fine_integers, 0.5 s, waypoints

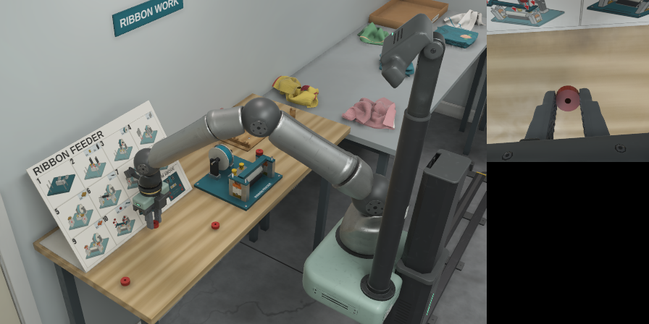R 593 288 76, 1 0 -100, 4 -100 0, 24. Base. Camera -327 1136 1174, 47 -67 -58, -81 -58 1
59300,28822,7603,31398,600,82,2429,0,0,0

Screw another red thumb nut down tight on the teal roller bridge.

57504,20327,10211,28296,13633,-16,1836,-2,-10,1
